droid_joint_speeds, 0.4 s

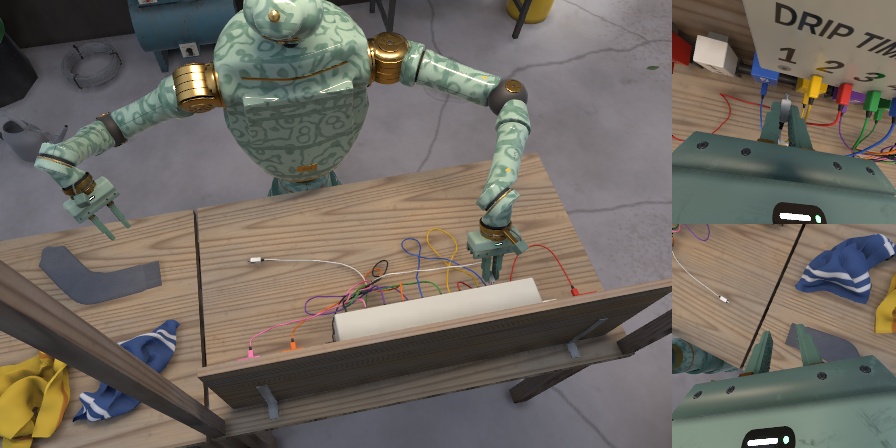R joints -19 54 60 119 136 -129 16, 319 -492 264, 42 30 -86, 57 -82 -1, 34. L joints 93 59 -89 90 94 -74 55, 605 371 217, 47 -1 -88, -1 -100 1, 13. Torso joints 347. Base. Camera 1003 -79 1320, -48 9 -87, 20 98 -1

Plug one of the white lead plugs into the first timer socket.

[0.00, 0.00, 0.00, 0.00, 0.00, 0.00, 0.00, 0.69, -0.01, -0.06, 0.02, -0.13, 0.03, 0.02, -0.09, 1.00, 0.000, 0.000, 0.000, 0.000]
